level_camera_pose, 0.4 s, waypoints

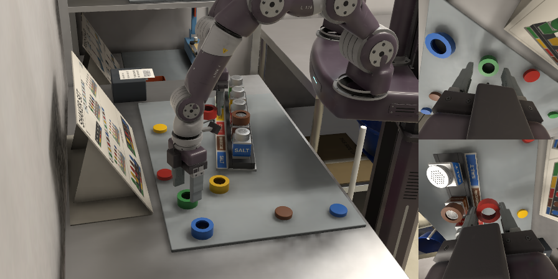R 13 664 1290, -1 100 -1, -99 -1 -14, 49. L -34 740 1030, 0 100 0, -57 0 82, 66. Base. Camera 796, 1 51 86, 100 -2 0
R503666572499600499401499486049 L491685508500600500443500582066 B500500500

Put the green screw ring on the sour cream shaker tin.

R519655590499600499448499414039 L491685508500600499443501582066
